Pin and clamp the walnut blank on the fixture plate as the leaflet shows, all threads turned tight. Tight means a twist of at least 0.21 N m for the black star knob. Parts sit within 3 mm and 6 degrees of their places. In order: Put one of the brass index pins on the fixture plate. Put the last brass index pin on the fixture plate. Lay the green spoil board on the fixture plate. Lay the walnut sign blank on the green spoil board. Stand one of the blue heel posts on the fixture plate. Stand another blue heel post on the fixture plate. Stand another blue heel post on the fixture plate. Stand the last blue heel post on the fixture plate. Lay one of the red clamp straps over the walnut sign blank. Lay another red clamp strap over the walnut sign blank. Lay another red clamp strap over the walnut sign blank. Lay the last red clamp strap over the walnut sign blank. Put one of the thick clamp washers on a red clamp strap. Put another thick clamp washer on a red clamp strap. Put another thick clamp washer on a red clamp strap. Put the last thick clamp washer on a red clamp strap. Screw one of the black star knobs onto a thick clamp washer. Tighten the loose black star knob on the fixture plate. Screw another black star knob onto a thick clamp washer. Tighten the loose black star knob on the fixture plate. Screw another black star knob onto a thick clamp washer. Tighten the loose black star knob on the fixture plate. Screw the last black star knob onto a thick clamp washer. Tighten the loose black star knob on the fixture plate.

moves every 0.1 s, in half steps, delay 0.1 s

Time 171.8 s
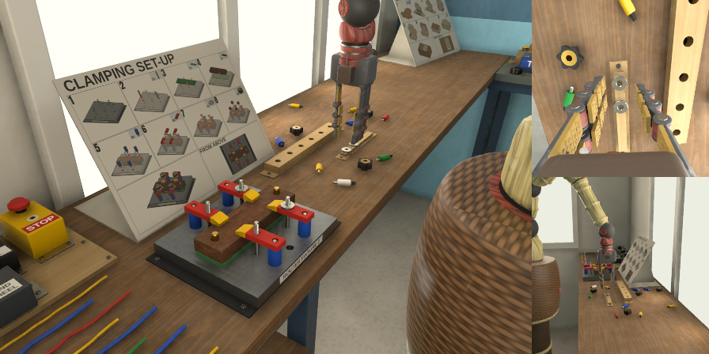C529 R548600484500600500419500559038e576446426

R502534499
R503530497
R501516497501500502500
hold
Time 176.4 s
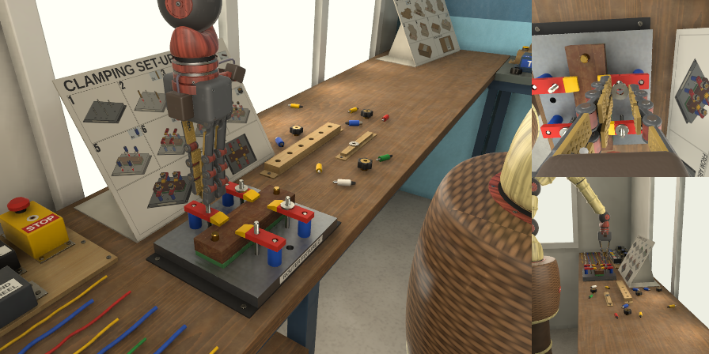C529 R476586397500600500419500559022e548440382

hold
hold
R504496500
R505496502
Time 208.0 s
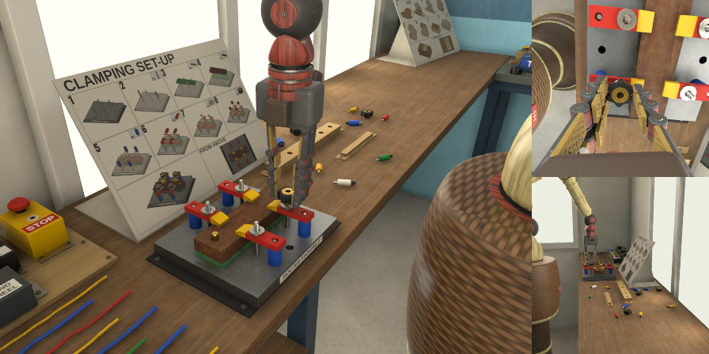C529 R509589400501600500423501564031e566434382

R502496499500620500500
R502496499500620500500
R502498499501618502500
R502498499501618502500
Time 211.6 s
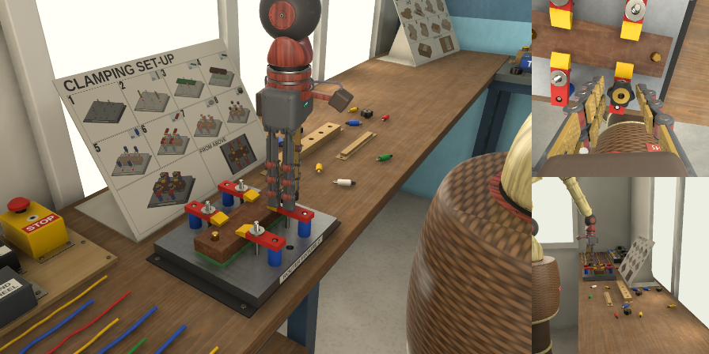C529 R509590400501600500530500596041e566434383

R502496499500382500500
R503498501500382500500
R503498501500382500500
R503498501500382500500
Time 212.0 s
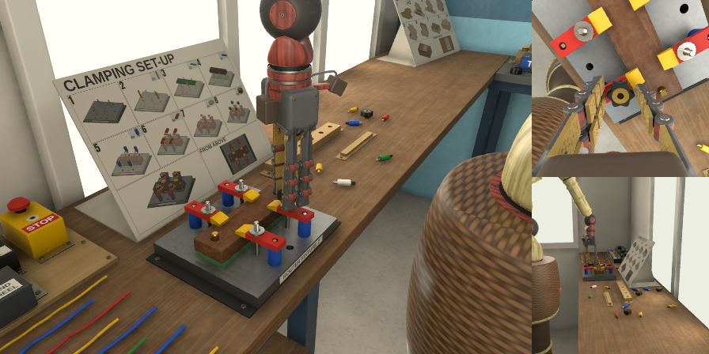C529 R509590400501600500438500578041e566434383

R502496499500382500500
R504496498500382500500
R504496500500382500500
R503496501500382500500
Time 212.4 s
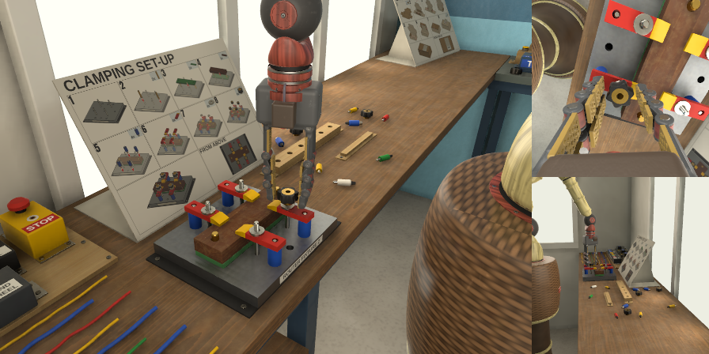C529 R509590400501600500401501514041e566434382

R501496502500382500500
R502498499500384500480
R502498499500398500500
R504496500500416500500
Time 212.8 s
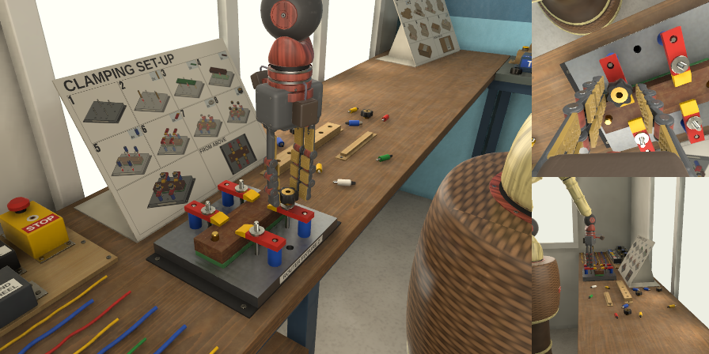C529 R509590400501600500424501435041e566433383

R503496501500450500500
hold
R502496499500498500500
hold
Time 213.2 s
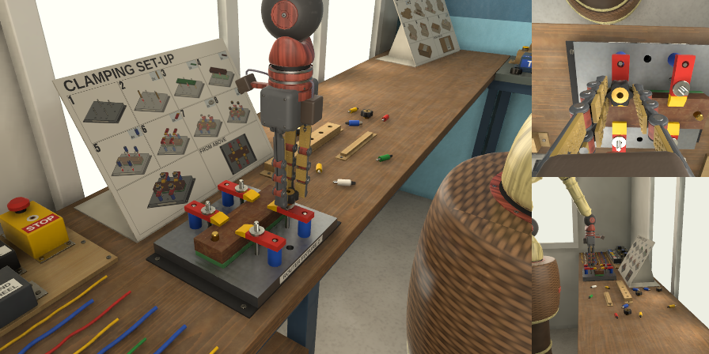C529 R509590400501600500447501415032e566433383

hold
hold
R502496499500534500500
R502496499500570500500
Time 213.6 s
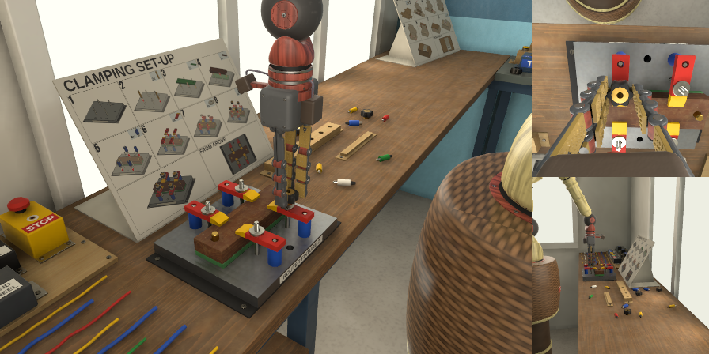C529 R509590400501600500440501420031e566433383

R502496499500596500500
R502496499500610500500
R502496499501618502500
R502496499501620502500
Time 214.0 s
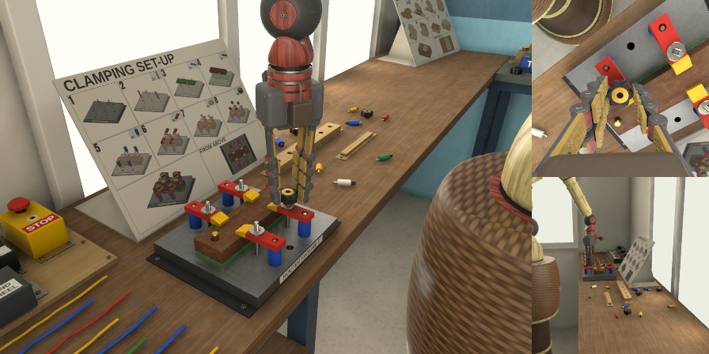C529 R509590400501600500404501473031e566434383

R502496499500620500500
R502496499501618502500
R502496499501618502500
R502496499501620502500
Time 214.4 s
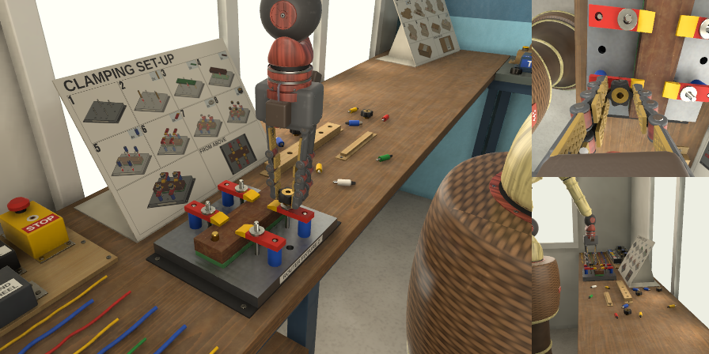C529 R509590400501600500416501555031e566434383

R502496499501620502500
R502496499501620502500
R502496499501620502500
R502496499501620502500
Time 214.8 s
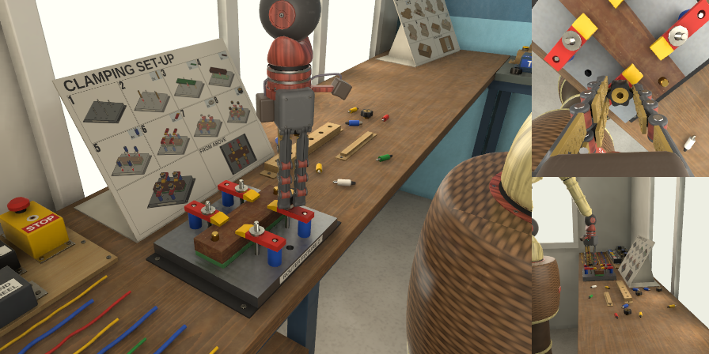C529 R509590400501600499499501600031e565434383

R501496497501620502500
R501496497503620501500
R501496497503620501500
R501496497503618501500
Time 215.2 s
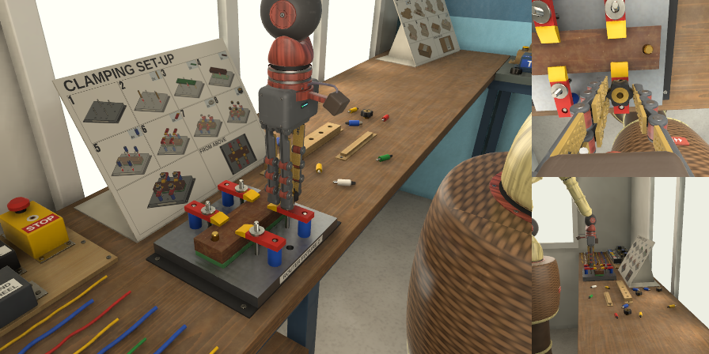C529 R509590400501600499575500566031e566434383

R501496497500618500500
R501496497500620500500
R501496497500620500500
R501496497500620500500
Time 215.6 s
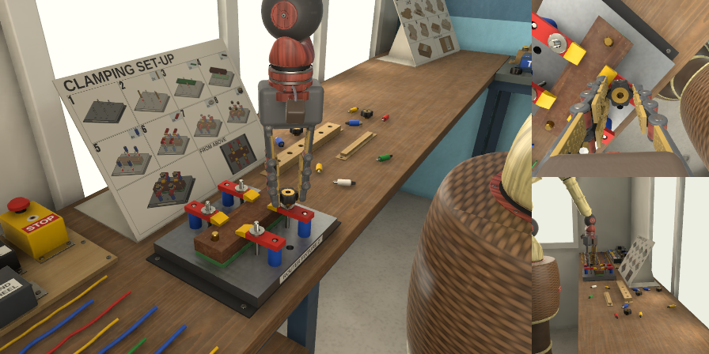C529 R510590400501600500600499497031e566434383

R501496497500620500500
R499496498500620500500
R500496500500620500500
R500496500500616500510
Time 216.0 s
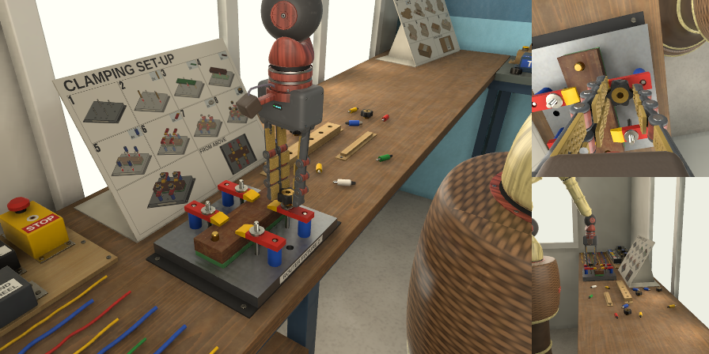C529 R510590400501600500562499422031e566434383

R500496500501604502500
R500496500501588502500
R500496500500552500500
R500496500500514500500
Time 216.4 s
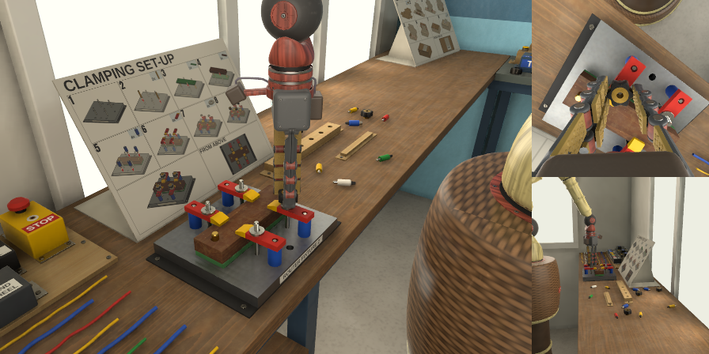C529 R509590400501600500497500400034e565434383

R504498498500470500500
R506498499500436500500
R504496500500408500500
R503496501500390500500
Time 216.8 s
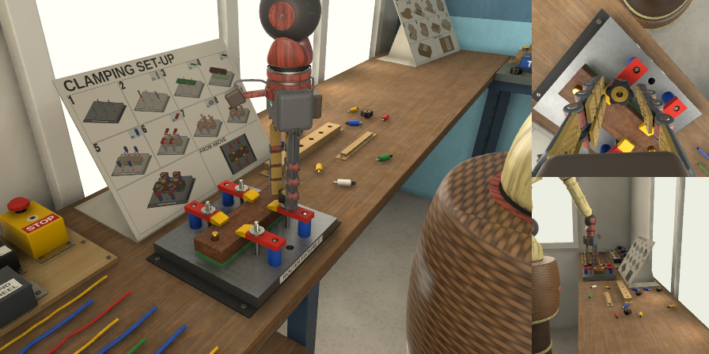C529 R509590400501600500536499407041e565434383

R503498501498382501500
R504498500498382501500
R504496500500382500500
R502496499500382500500
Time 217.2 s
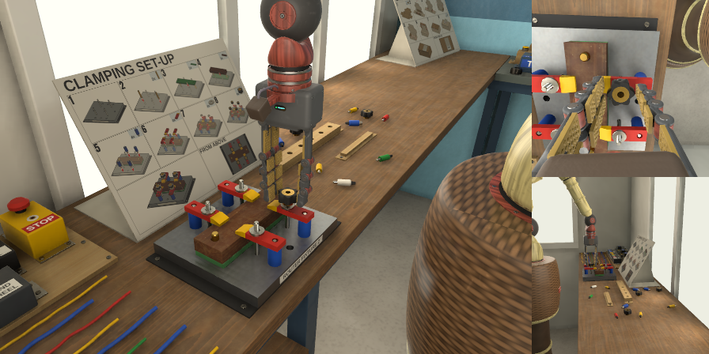C529 R509590400501600500590499457041e566434383

R502498499500382500500
R503498501500382500500
R503496501500382500500
R503496501500384500500
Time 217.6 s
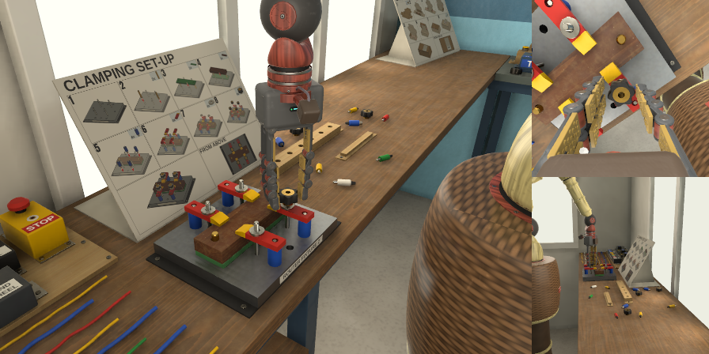C529 R509590400501600500586499551041e566434383

R504496500500384500500
R504498500500382500500
R502498499500382500500
R502498499500382500500
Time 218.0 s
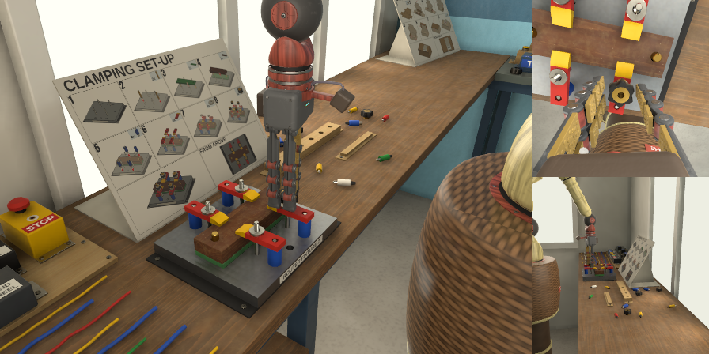C529 R509590400501600500517500598041e566434383

R503496501500382500500
R503496501500382500500
R503496501500382500500
R502496499500382500500
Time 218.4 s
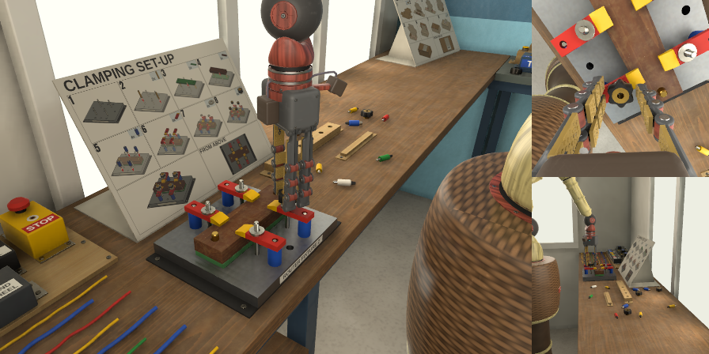C529 R509590400501600500436501577041e566434383

R502498499500382500500
R503498501500382500500
R503496501500382500500
R503496501500384500500
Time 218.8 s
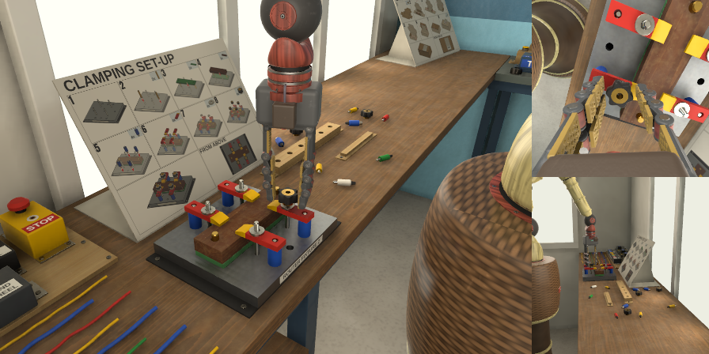C529 R509590400501600500401501512041e565434383

R504496498500384500500
R504498498500384500480
R503498501500396500500
R503498501500416500500
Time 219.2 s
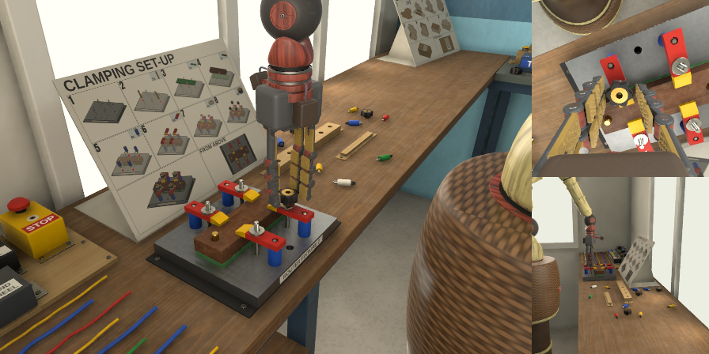C529 R509590400501600500431501427041e565434383

R503496501500450500500
hold
hold
hold
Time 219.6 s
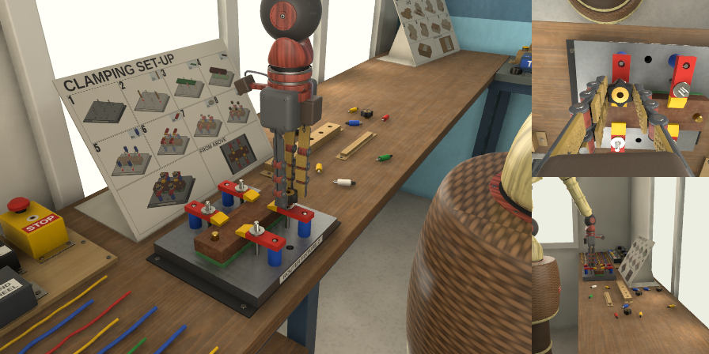C529 R509590400501600500449501414032e565434383

hold
hold
R502496499500534500500
R502496499501570502500
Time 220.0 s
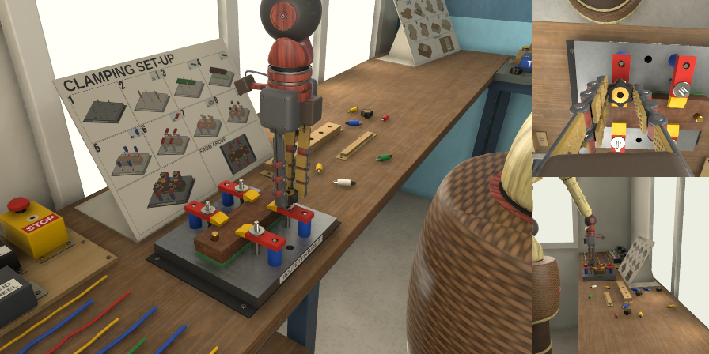C529 R509590400501600500447501415031e565434383

R502496499501596502500
R502496499500610500500
R502496499500618500500
R502496499501620502500
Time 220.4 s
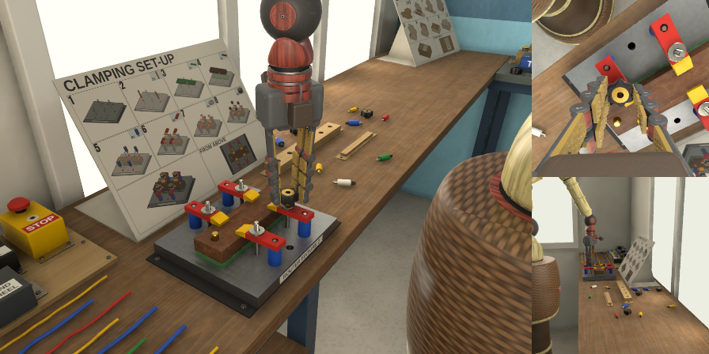C529 R509590400501600500404501471031e565434383

R502496499501620502500
R501496497501618502500
R501496497501618502500
R501496497501620502500
